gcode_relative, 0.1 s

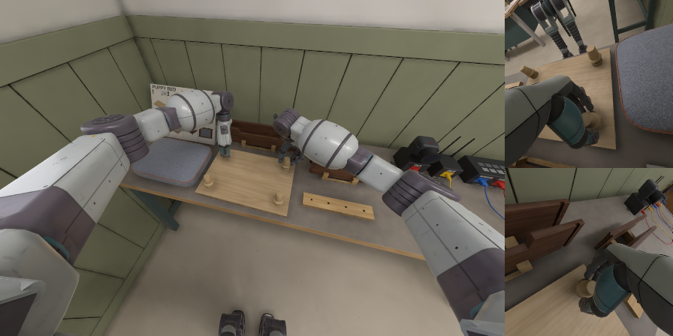R 720 -118 898, -9 27 -96, 27 -92 -29, 44, tips 21 26 153, 34 91 155, 9 90 155. L 784 215 895, 27 10 -96, 92 28 29, 44, tips 22 -26 153, 34 -90 154, 9 -91 155. Base. Head 5 50. Camera 129 7 1526, 64 6 -77, 9 -100 0

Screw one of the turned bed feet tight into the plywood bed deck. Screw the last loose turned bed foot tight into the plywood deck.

T1 G91 G1 X0.3 Y-0.3 Z0.5 A-0.1 B0.1 C11.9 S44.6
T2 G91 G1 X0.6 Y-0.6 Z-0.1 A0.3 B0.2 C12.1 S44.4
